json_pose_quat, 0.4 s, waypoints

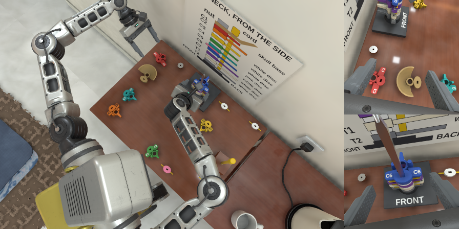R 519 165 155, 66 28 -70, 39 -92 0, 88. L 443 409 186, 18 -66 -73, -96 -26 0, 80. Base. Camera 263 -67 1117, 12 19 -97, 86 -52 0
{"right": {"position": [0.519, 0.165, 0.155], "rotation": [0.078, -0.903, -0.183, -0.380], "gripper": 0.088}, "left": {"position": [0.443, 0.409, 0.186], "rotation": [0.221, 0.740, -0.565, 0.290], "gripper": 0.080}, "base": [0.000, 0.000, 0.000]}

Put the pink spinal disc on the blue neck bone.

{"right": {"position": [0.476, 0.138, 0.153], "rotation": [0.153, -0.848, -0.379, -0.338], "gripper": 0.080}}
